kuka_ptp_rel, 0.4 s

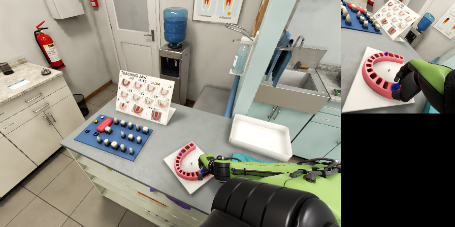R joints -44 58 114 -49 84, 289 -431 65, 1 -1 -100, 82 -57 1, 24, tips 15 27 124, 24 66 125, 7 67 125, -10 40 65. Torso joints 899. Base. Head -42 42. Camera 111 -56 781, 55 -50 -67, -67 -74 0

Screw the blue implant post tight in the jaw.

PTP_REL {A1 -7.63, A2 11.83, A3 -8.79, A4 32.55, A5 -17.97}
GRIP(23.8)
SET_torso({t1 0.9})
